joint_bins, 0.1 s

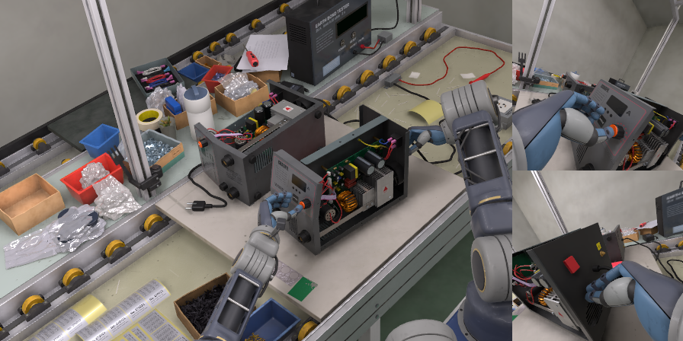R joints 45 69 -23 71 88 99 -64, 644 -466 922, 11 93 -36, 99 -12 0, 0, tips 11 34 105, 18 42 106, 3 42 105, -11 42 102. L joints 45 103 84 110 43 -4 -72, 710 -125 967, -17 -96 -21, -97 20 -15, 25, tips 13 -22 104, 18 -60 106, 3 -60 105, -11 -60 102. Torso joints 540. Camera -119 717 2020, 58 -52 -62, -73 -68 -11

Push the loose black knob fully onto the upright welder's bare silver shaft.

129 129 128 124 128 129 130 0 128 128 128 128 128 128 128 128 128 128 128 128 131 129 128 132 127 126 128 90 127 129 128 128 128 128 128 128 128 128 128 128 128
